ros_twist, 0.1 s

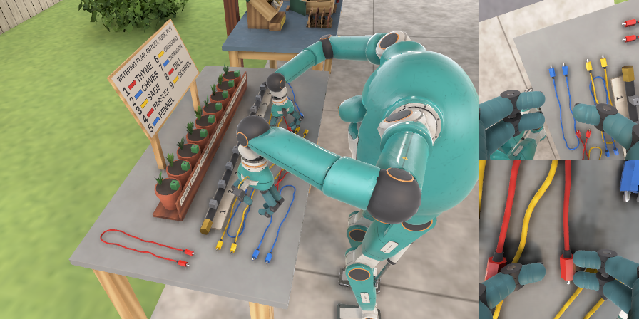R 395 -222 6, -17 -8 -98, -88 -43 19, 26, tips 0 -22 129, 12 21 131, -12 21 131. L 368 418 231, 2 1 -100, 94 -34 2, 26, tips 0 22 129, 12 -21 130, -12 -21 130. Base. Camera 190 1028 933, 25 -72 -65, -96 -25 -8

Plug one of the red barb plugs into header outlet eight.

right_twist: {linear: {x: 0.034, y: 0.017, z: -0.005}, angular: {x: 0.08, y: -0.18, z: 0.00}}
right_gripper: {position: 0.027}
right_thumb: {thumb_x: 0.000, thumb_y: 0.000, thumb_z: 0.000}
right_index: {index_x: 0.000, index_y: 0.000, index_z: 0.000}
right_middle: {middle_x: 0.000, middle_y: 0.000, middle_z: 0.000}
left_twist: {linear: {x: 0.000, y: 0.000, z: 0.000}, angular: {x: 0.00, y: 0.00, z: 0.00}}
left_gripper: {position: 0.026}
left_thumb: {thumb_x: 0.000, thumb_y: 0.000, thumb_z: 0.000}
left_index: {index_x: 0.000, index_y: 0.000, index_z: 0.000}
left_middle: {middle_x: 0.000, middle_y: 0.000, middle_z: 0.000}
cmd_vel: {linear: {x: 0.000, y: 0.000}, angular: {z: 0.00}}
